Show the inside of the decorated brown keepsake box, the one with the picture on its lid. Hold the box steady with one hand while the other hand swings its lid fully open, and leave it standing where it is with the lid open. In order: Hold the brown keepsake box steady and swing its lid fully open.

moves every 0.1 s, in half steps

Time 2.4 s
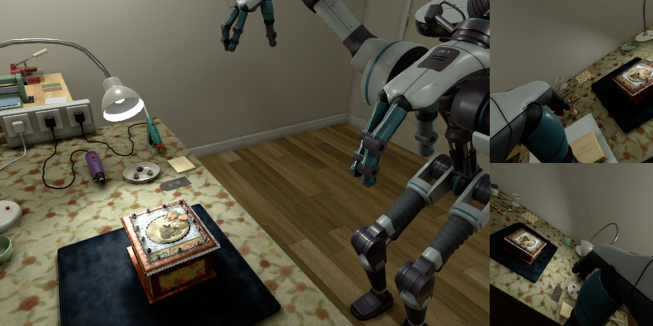C530 R502550511500600500414500450119t521486652i530630654m506630655e567522629 L555561363499600500586501550119t522514652i530370654m506370654e667560328

hold
Rt500498500i500503499m500501500
Rt500490496i500512494m500507496
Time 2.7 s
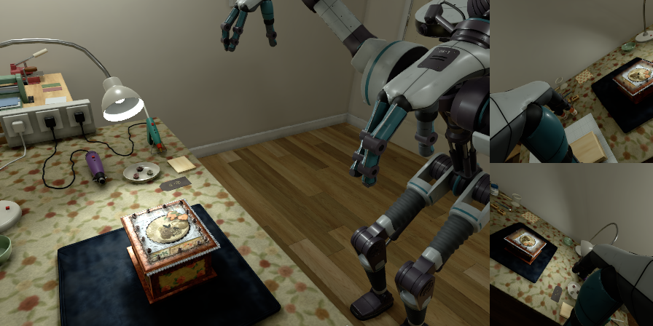C530 R502550511500600500414500450119t521485651i530631653m506631654e567522629 L554561363499600500586501550119t522514652i530370654m506370654e667560328

Rt499481490i500520489m500517490
Rt502475483i500524482m500519485
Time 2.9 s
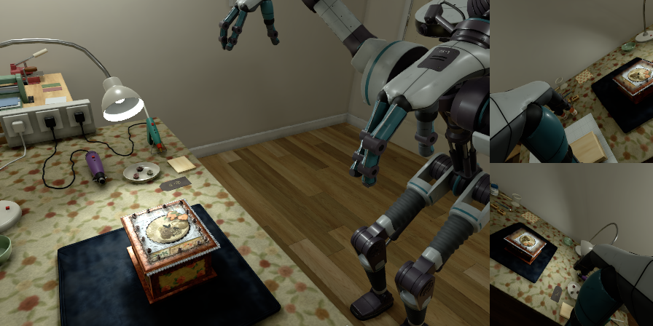C530 R502550511500600500414500450119t521472645i530642648m506642648e567522629 L554561363499600500586501550119t522514652i530370654m506370654e667560328

Rt503479484i500522481m500518484
Rt501487488
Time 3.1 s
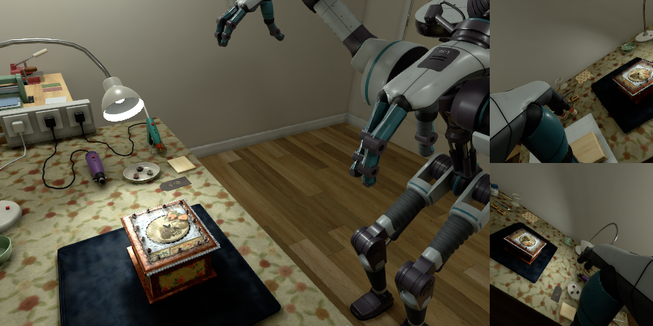C530 R502550511500600500414500450119t523459634i530656635m506652637e567522629 L554561363499600500586501550119t522514652i530370654m506370654e667560328

Rt497495494i500506492m500510492
Rt498498497
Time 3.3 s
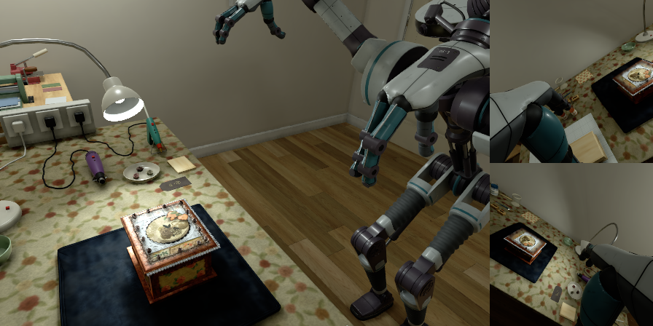C530 R502550511500600500414500450119t521456631i530659631m506658633e567522629 L554561363499600500586501550119t522514652i530370654m506370654e667560328

Rt499500499i500498501m500502500
R496508495498500499500t500504502i500495505m500496505 L495504504499500502500t500497501i500503501m500504500
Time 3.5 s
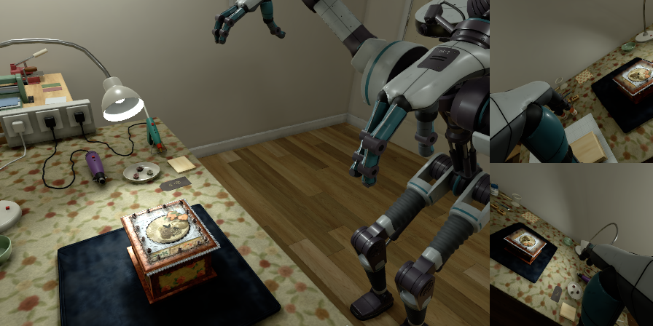C530 R502550511500600500414500450119t521456630i530658632m506659633e567522629 L554561363499600500586501550119t522514652i530370654m506370654e667560328

R488520488495500497500t500505504m500495505 L487508511499502506500t500493501i500507501m500507500
R477538477491500495500t500505504i500495505m500495504 L474516519495504511500t500490501i500510501m500510500
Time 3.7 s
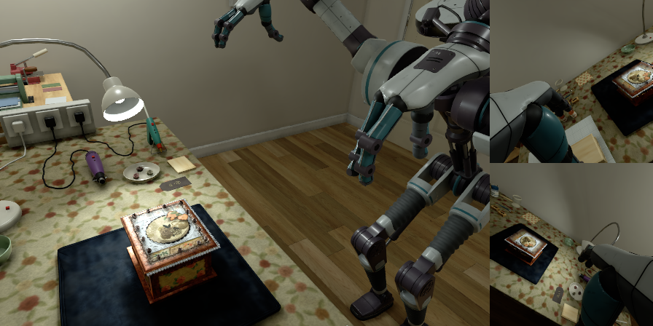C530 R501552509502600498414500449119t521459633i530655635m506655637e566523628 L553562364496600499587504549112t522508653i530376655m506375654e667561327

R468556464486500492500t500501501i500499500m500499500 L463522527493504515500t500489500i500510500m500511500
R460572454483502490500t500505503i500495502m500497501 L450530535492504521500t500490500i500510500m500511500
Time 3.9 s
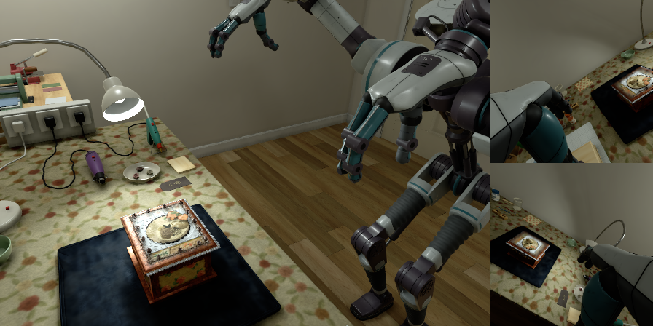C530 R498559505505600493414501450119t521460634i530653636m506654637e563524627 L548564367490599496587511548098t522501653i530383655m506382654e665562327

R453582450479502488500t500501501i500499501m500499501 L441536544492506525500t500490500i500510500m500511500
R451584447478500486500t500503502i500499501m500499501 L439540547491506527500t500490500i500510500m500511500e478522501
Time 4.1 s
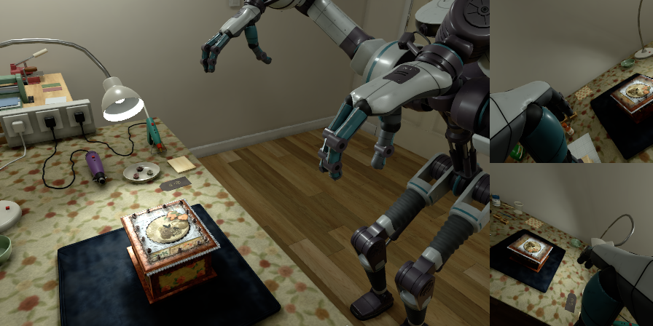C530 R493567499510598486413502450119t521463636i530652637m506653638e558525625 L541568372481598493587520546086t522496653i530389655m506389654e663565327

R449584446478500486500t500507504i500496502m500497501 L439542547490506529500t500489500i500510500m500511500
R451584447477502488500t500500501i500501500m500501500 L439542547490508529500t500488500i500511500m500511500
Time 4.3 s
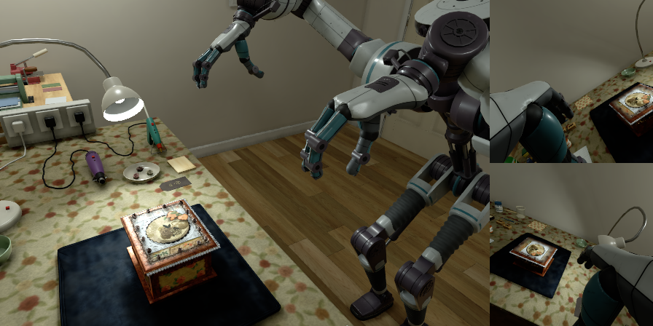C530 R488576493515597479414502450119t521466638i530650638m506651639e553528623 L534573377471595490585531543072t522489653i530396655m506396654e660567327

R449584446477502488500m500501500 L439542547490508529500t500489500i500511500m500511500
R450584444477502488500 L438544544490508529500t500490500i500505500m500505500
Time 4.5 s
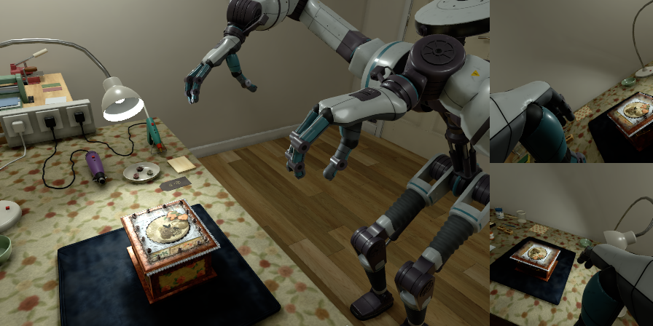C530 R483585487519594471413503450119t521464637i530653638m506653639e548530620 L527577382461591487583541539058t522482653i530403655m506403655e656571327

R448582443477502488500 L438548544490508529500t500498500i500504500m500505500e461540507
R448582443477502488500 L439550543490506529500t500498500i500503500m500503500e462548505
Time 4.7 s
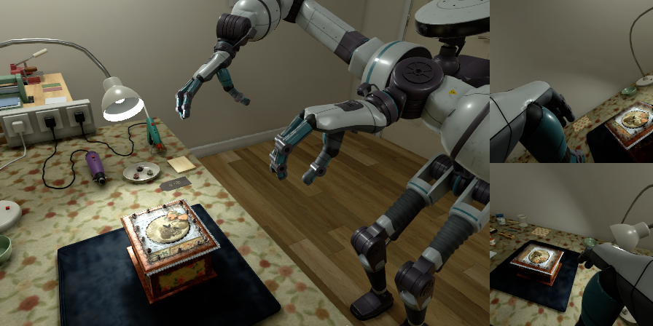C530 R477593480524590464413503450119t521463637i530653637m506653639e543531615 L520581386452586485579550535055t522480653i530404655m506405654e651575328

R446582442477502488500 L440550545490508529500t500501500i500502500m500501500e457554509
R446582442478502486500 L441556544491508527500t500491499i500507499m500503499e455562512
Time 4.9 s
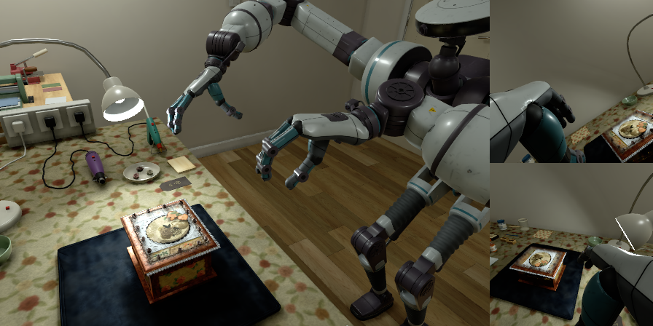C530 R472602474528586457413503450119t521463637i530653637m506653639e537533610 L513586391443580483574559530053t522479653i530406655m506406654e647581329

R445576443479502488500 L441554539491506527500t500499500i500501500m500501500e460564511
R447572444478502489500e446540451 L446554535491506527500t500497500i500503500m500502500e463566515
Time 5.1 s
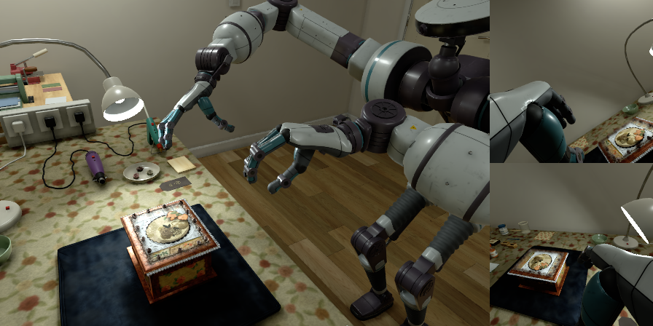C530 R467610468532582452413504450119t521463637i530653637m506653639e530537605 L507592395435574482569567527047t522476653i530408655m506407654e642587330

R450566448480502490500 L452552532492506525500t499502500i500498500m500499500e469566516
R453560450482502491500 L456552530493506524500e472566518
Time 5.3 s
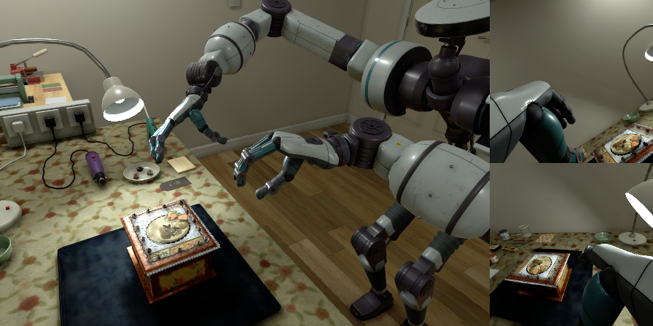C530 R462616462535577447413505450119t521463637i530653637m506653639e524541599 L502597399429568481564574523048t521476653i530408655m506407654e638594332

R455556451482502491500 L460554527493506524500t500501500m500499500e477566519
R454556453482504491500 L462556524491506523500e481566519
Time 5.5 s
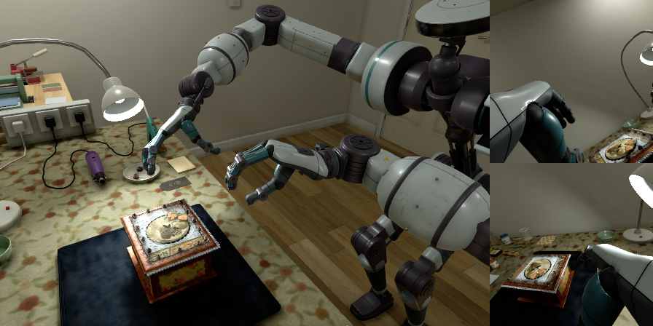C530 R457622457537573442413505450119t521463637i530653637m506653639e519549595 L497602402423561481558579520050t521477653i530407654m506406654e635600334

R452552452482504491500 L465558519492504521500e485566521
R451548449482502491500 L469562512492504521500e492568521
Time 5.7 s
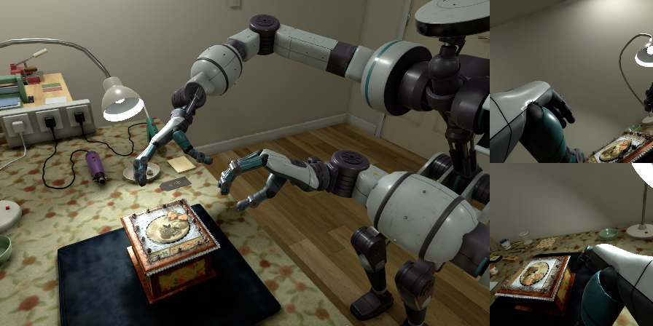C530 R452627451539568438413505451119t521463637i530653637m506653639e515556591 L493608404419555480552584516050t521477653i530407654m506406654e633607336

R451548449483502490500 L475566510492506521500e499570521
R445548443481502489500 L484570504493506524500e512570519
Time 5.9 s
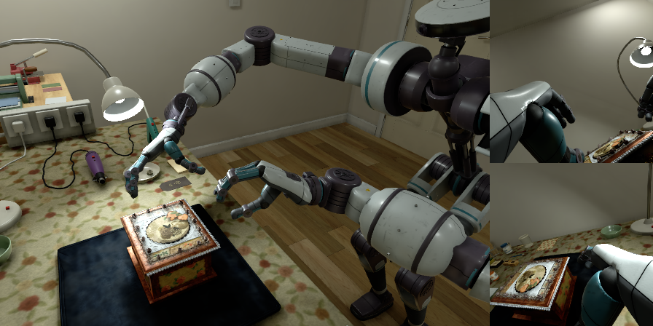C530 R447632446542563434413505450119t521463637i530653637m506653639e511566586 L491614405414547480546588513050t521477653i530407654m506406654e633615338

R439544439480502490500 L494572494493506524500e523564516
R446538446482502491500 L505566489493504519500
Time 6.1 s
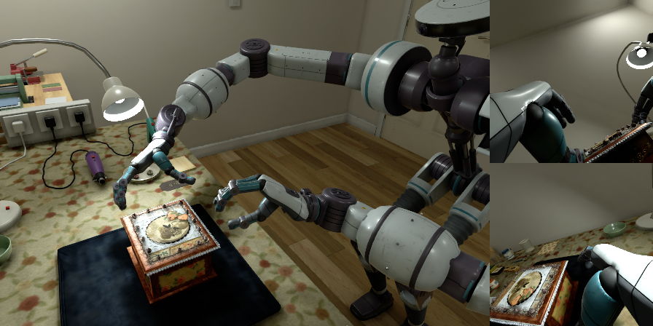C530 R440636440544557430414505450119t521463637i530653637m506653639e508575579 L490622404410540481539592509050t521477653i530407654m506406654e635621340

R456524457486504492500 L511550486493504515500
R473510474490504497500 L511526490497502510500
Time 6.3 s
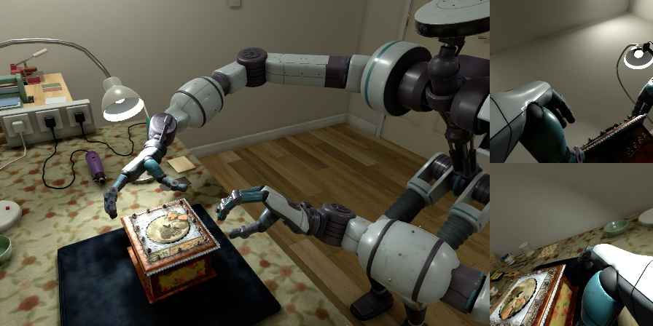C530 R436638435545552428413506451119t521463637i530653637m506653639e506582574 L491626403408535481535594507050t521477653i530407654m506406654e638626341

R490502489496502500500 L506510494
hold
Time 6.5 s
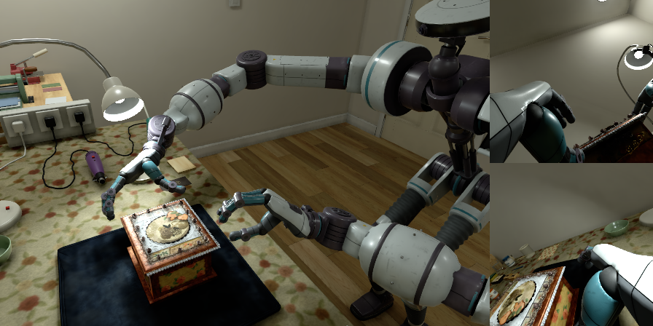C530 R436638435545552427413505451119t521463637i530653637m506653639e505584572 L492627403408534481534594507050t521477653i530407654m506406654e640627341

R500498500 L500500500500500500500
hold
hold
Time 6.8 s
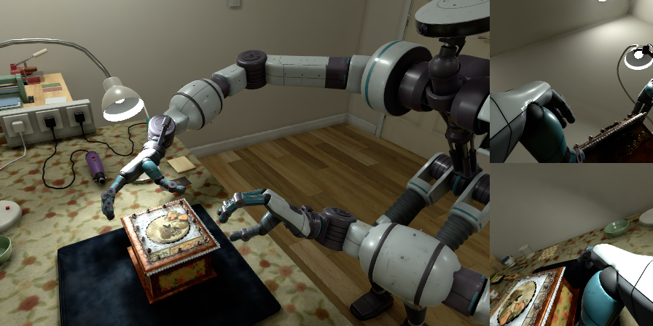C530 R436638435544552427413505451119t521463637i530653637m506653639e505584572 L492627402408534481534594507050t521477653i530407654m506406654e640627341

R504506493 L496504500
R510518483 L489510498
